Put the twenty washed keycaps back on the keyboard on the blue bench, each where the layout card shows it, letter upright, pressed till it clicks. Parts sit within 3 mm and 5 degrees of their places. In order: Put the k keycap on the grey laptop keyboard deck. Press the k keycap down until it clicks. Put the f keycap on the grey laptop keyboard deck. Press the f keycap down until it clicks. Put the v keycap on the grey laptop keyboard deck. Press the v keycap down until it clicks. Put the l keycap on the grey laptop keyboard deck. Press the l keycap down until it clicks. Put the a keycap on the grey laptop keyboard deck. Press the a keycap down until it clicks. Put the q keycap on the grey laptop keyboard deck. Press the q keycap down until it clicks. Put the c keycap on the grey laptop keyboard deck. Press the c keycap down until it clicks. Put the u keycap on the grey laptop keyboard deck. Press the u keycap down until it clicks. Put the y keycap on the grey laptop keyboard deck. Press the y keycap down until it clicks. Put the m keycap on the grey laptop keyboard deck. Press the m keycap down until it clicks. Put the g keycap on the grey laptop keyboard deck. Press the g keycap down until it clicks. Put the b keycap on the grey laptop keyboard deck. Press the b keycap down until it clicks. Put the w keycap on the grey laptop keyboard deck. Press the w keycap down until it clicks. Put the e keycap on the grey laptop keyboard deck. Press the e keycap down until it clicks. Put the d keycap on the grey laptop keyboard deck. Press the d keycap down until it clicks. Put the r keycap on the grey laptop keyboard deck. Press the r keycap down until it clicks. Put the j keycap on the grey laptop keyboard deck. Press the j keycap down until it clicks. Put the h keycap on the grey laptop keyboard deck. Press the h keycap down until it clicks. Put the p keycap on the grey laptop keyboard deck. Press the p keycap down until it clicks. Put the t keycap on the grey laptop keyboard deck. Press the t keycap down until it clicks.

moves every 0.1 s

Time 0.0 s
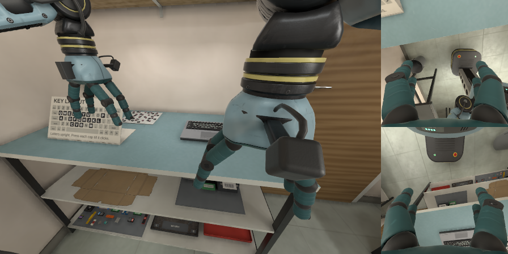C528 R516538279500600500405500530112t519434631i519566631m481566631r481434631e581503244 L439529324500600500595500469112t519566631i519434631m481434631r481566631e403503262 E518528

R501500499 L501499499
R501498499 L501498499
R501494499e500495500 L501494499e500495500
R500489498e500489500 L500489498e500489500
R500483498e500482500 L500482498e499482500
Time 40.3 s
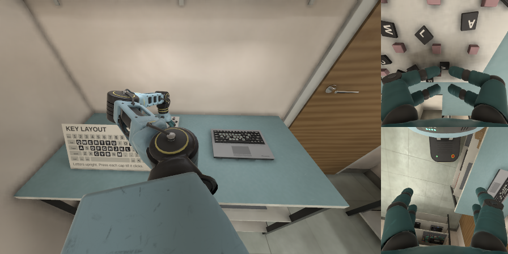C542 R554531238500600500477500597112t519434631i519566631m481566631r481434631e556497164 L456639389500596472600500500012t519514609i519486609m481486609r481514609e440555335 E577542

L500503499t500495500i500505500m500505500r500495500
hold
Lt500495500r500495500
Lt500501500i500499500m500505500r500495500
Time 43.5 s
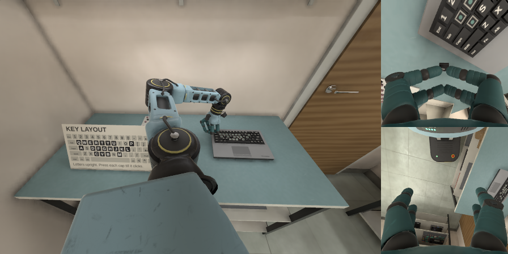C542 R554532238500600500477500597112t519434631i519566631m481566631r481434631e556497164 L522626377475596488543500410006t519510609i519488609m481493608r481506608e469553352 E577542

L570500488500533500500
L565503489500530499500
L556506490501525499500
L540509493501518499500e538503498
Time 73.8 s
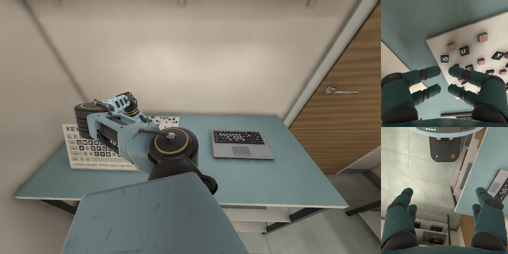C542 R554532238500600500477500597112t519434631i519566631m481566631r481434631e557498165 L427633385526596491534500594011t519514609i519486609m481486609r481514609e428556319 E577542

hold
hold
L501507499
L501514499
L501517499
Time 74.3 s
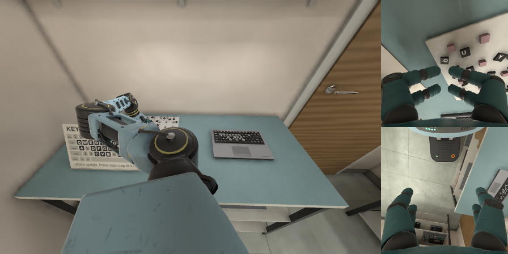C542 R554532238500600500477500597112t519434631i519566631m481566631r481434631e557498165 L427635385526596491534500594011t519514609i519486609m481486609r481514609e428557319 E577542

L500513499
L501508499
L500503499t500495500i500505500m500505500r500495500
hold
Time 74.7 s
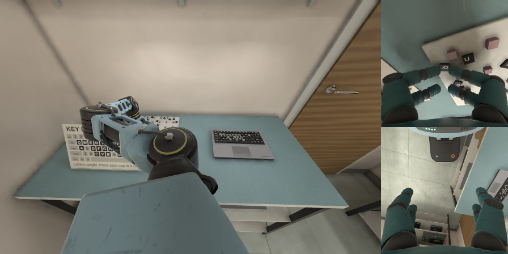C542 R554532238500600500477500597112t519434631i519566631m481566631r481434631e557498164 L428639384526596491534500594011t519514609i519486609m481486609r481514609e429559320 E577542

Li500505500m500505500r500495500
Lt500501500i500499500m500505500r500495500
Lm500505500r500495500
Lt500499499i500501499m500501500r500499500
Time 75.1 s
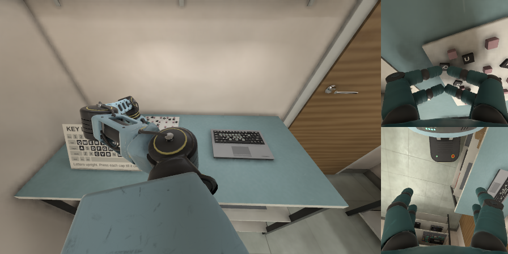C542 R554532238500600500477500597112t519434631i519566631m481566631r481434631e557498165 L427639385526596491534500594006t519511609i519489609m481493609r481507609e429559320 E577542

Lt500497499i500504498m500501498r500499498
Lt500496498i500506497m500503496r500497496
hold
Lm500503498
Lm500502499r500498499
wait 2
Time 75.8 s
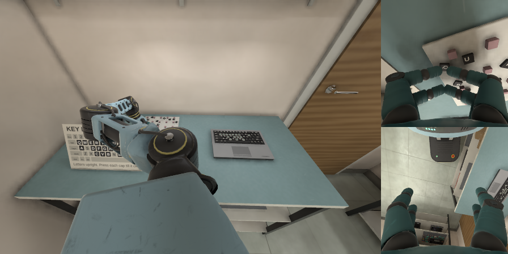C542 R554532238500600500477500597112t519434631i519566631m481566631r481434631e557498165 L427639385526596491534500594006t519511609i519489609m481494608r481506608e429559320 E577542

L500496499
L501491499
L506484499i500505497
L513479498500499500500t500498499i500504498m500501500r500499500
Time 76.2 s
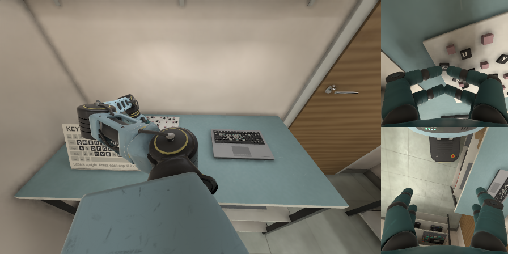C542 R554532238500600500477500597112t519434631i519566631m481566631r481434631e557498164 L429636385526596491534500594006t519510609i519489609m481493608r481506608e428557319 E577542

Re500500501 L527477498500498500500m500499500e498473497
L542477498500497500500m500500499e502461503
L558480498500496500500m500501499r500499499e508454508
L569484497499494499500i500504497e511461510
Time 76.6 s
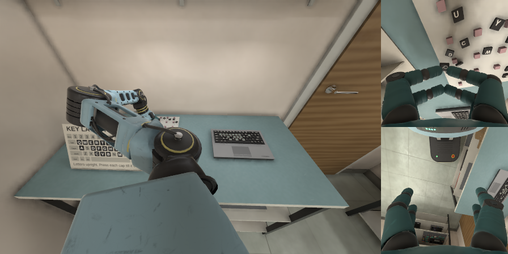C542 R554532238500600500477500597112t519434631i519566631m481566631r481434631e557497165 L444628385525596492530500595006t519511609i519489609m481493608r481506608e429544319 E577542

L575490496499494499500i500505497m500502499r500498499
L577495496500494499500t500497498i500505496m500503498r500498498
L578498497500494499500t500496498i500506496r500497498
L578499497500494498500e518492521
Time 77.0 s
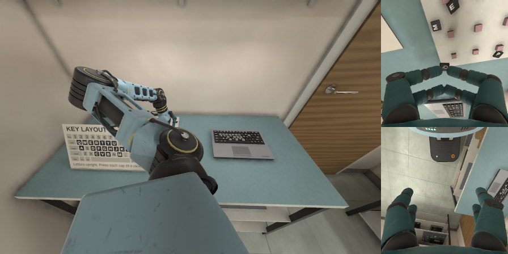C542 R554532238500600500477500597112t519434631i519566631m481566631r481434631e557497165 L470627384525597494523500597006t519511609i519489609m481493607r481506608e433535324 E577542

L578499497500494498500e520496523
L578499497500494499500e523498525
L578499497500494499500e527501528
L577499497500494499500
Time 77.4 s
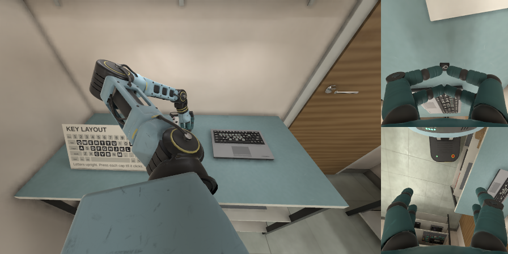C542 R554532238500600500477500597112t519434631i519566631m481566631r481434631e556498165 L497627384526596495516500599005t519511609i519489609m481493607r481506608e441534333 E577542

L576499497500494499500
L577499496500495499500
L577499496500495499500
L575500497501494499500
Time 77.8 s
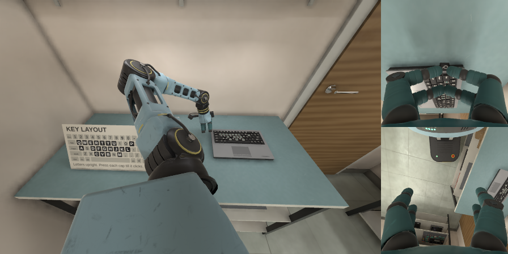C542 R554532238500600500477500597112t519434631i519566631m481566631r481434631e556497164 L524627383527596497510501600005t519511609i519489609m481493607r481506608e454536343 E577542

L568502497501494499500
L558506497501495499500
L542509498
L526510499501498499500
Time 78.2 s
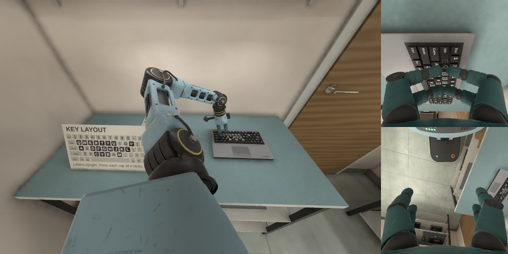C542 R554532238500600500477500597112t519434631i519566631m481566631r481434631e556497164 L544629383527596498504501600005t519511609i519489609m481493607r481506608e466544350 E577542

L512510499
L504508499t500497498i500505497m500502499r500499499
L500505499t500498498i500504498m500501500r500500499
Li500503498r500501500
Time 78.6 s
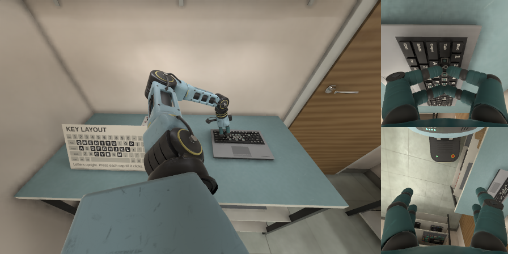C542 R554532238500600500477500597112t519434631i519566631m481566631r481434631e556497164 L546632383527596499504500600006t519511609i519489610m481493608r481507608e469546351 E577542

hold
Lt500498499r500499500
hold
hold
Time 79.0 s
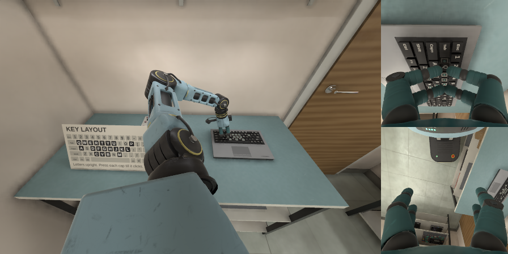C542 R554532238500600500477500597112t519434631i519566631m481566631r481434631e556497164 L546632383527596499504500600006t519510609i519489610m481493608r481507608e469546351 E577542

Le500505501
hold
Re500500502 Le497510500
L499499499
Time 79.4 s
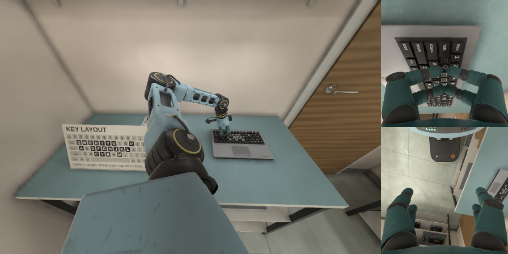C542 R554532238500600500477500597112t519434631i519566631m481566631r481434631e556497164 L546632383527596499504500600006t519510609i519489610m481493608r481507608e468548351 E577542

Re500500501 Le496512499
hold
Re500500500 Le497512499
hold
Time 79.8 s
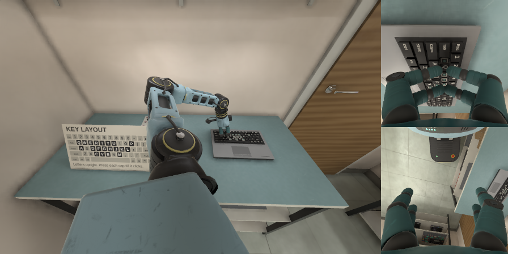C542 R554532238500600500477500597112t519434631i519566631m481566631r481434631e556497164 L546632383527596499504500600006t519510609i519489610m481493608r481507608e467551351 E577542

hold
hold
hold
hold
L499502499t500497498i500506496m500502498r500497498
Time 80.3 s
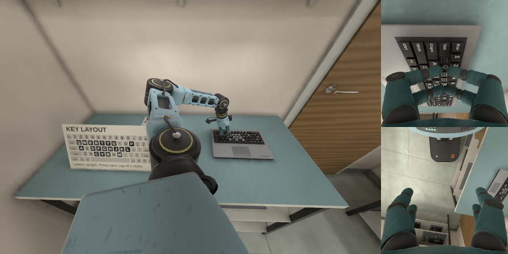C542 R554532238500600500477500597112t519434631i519566631m481566631r481434631e556497164 L546632383527596499504500600006t519510609i519489610m481493608r481507608e467552351 E577542

L499506499i500507495m500503497r500496497
L499507499t500496497
L499506499t500497498i500505496m500502498r500498498
Lt500499499i500502499m500501500r500499500
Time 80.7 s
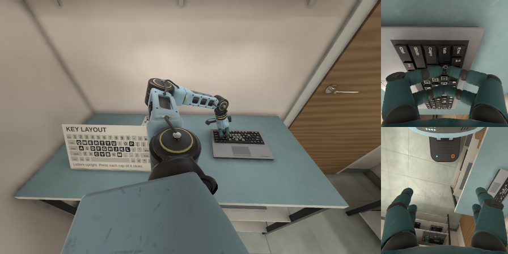C542 R554532238500600500477500597112t519434631i519566631m481566631r481434631e556497164 L546635383527596499504500600005t519510609i519489610m481494607r481506607e467553351 E577542

Lt500501500i500499500m500499501r500502501
Lt500504500i500496500m500496500r500504500
Lt500504500m500496500r500504500
Lt500502500
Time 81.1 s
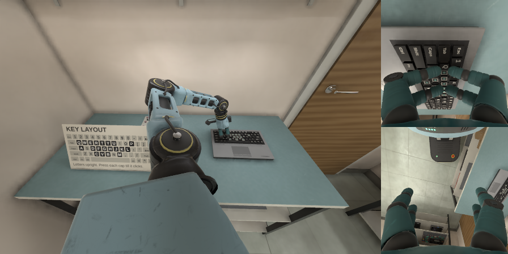C542 R554532238500600500477500597112t519434631i519566631m481566631r481434631e556497164 L546635383527596499504500600010t519513608i519487609m481490608r481510608e468553351 E577542

Lt500501501i500497501
Lt500501501i500497501
Li500497501
L499497499i500497501
L500494499t500496501i500504501m500504501r500496501e499503498
L501494499t500495500i500505500
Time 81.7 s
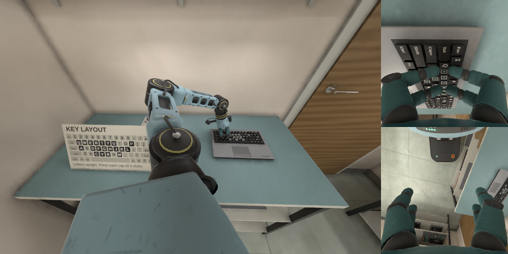C542 R554532238500600500477500597112t519434631i519566631m481566631r481434631e556497164 L546634383527596499504500600010t519512610i519486610m481491608r481509609e467553351 E577542

L502496498t500495500m500504501r500496501
Lt500495499i500506499m500504500r500496500
L501499498t500495500i500505500
L501500499i500505500m500503500
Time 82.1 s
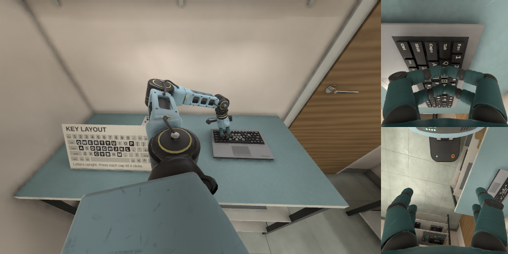C542 R554532238500600500477500597112t519434631i519566631m481566631r481434631e556497164 L546633383527596499504500600000t519507609i519492609m481493609r481507610e467553351 E577542

L500501499t500499500i500501500m500502499
L499503499t500498499i500503498m500504498r500496498
L499504499t500498498r500495497
L499506499
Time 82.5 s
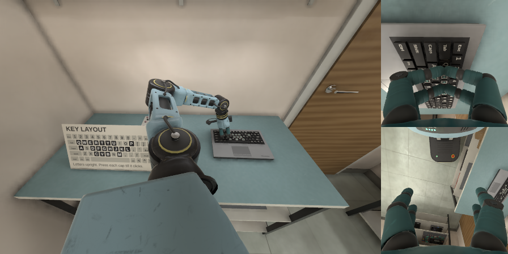C542 R554532238500600500477500597112t519434631i519566631m481566631r481434631e556497164 L547634383528596499504500600000t519505609i519493609m481494610r481506610e468553351 E577542

L499508499t500497498i500504497m500506496r500494496
L499508499t500495496i500508494m500510492r500490492
Lt500493495i500511491m500513489r500487489
Li500511493
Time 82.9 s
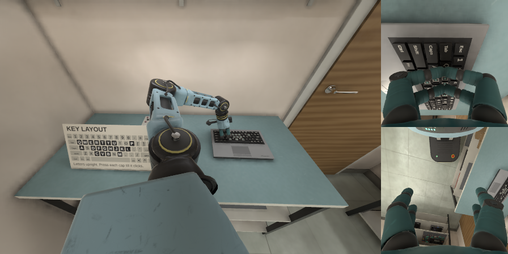C542 R554532239500600500477500597112t519434631i519566631m481566631r481434631e556497165 L547635383527596499504500600000t519504606i519494606m481495609r481505609e469553352 E577542

Lt500494497m500512490r500488490
hold
L499503500
L499495500
L498487500i500510494
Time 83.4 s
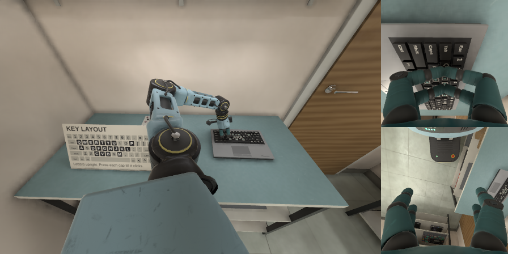C542 R554532239500600500477500597112t519434631i519566631m481566631r481434631e556497165 L547635383527596499504500600000t519504607i519494607m481495609r481505609e469553352 E577542

L494479501500497499500t500498498i500506496m500507493r500493493
L486476501500494499500t500504500i500498499m500498498r500502498
L471479504500487499500t500509501i500493501m500492500r500508500
L455485508500480500500t500508501i500492501m500492500r500508500e462498485
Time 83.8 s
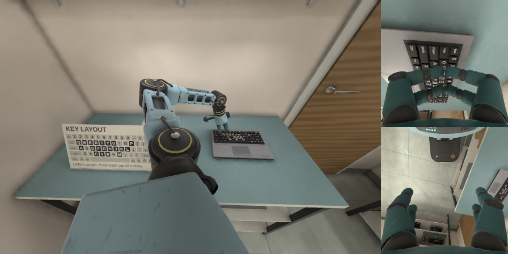C542 R554532238500600500477500597112t519434631i519566631m481566631r481434631e556497165 L540627384528596502494499600004t519510608i519491608m481491608r481509609e462552349 E577542

L439492512500473500500e455497478
L428497514499468500500i500497501e452497472
L421499515499465500500e452495467
L418500515499463500500e458493466
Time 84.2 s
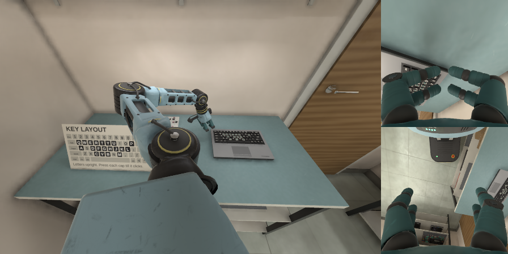C542 R554532238500600499477500597112t519434631i519566631m481566631r481434631e556497164 L519626389526596511461500592011t519514609i519486609m481486609r481513609e446551339 E577542

L417500515500463501500e462494465
L417500515500463501500
L417499514500464501500
L416499514500464500500e478495471
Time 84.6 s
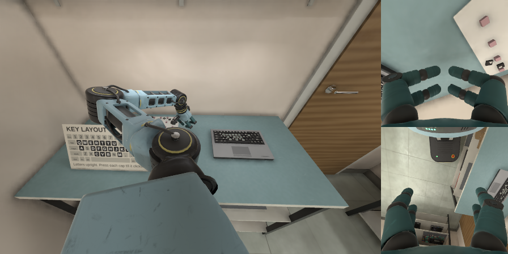C542 R554532238500600500477500597112t519434631i519566631m481566631r481434631e556498165 L486627395517596522421500562012t519514609i519486609m481486609r481514609e433549327 E577542

L415499513500464500500e481496472
L414500512500463500500e487492479
L414501511500463501500e496477489
L416502511500464501500e504468499
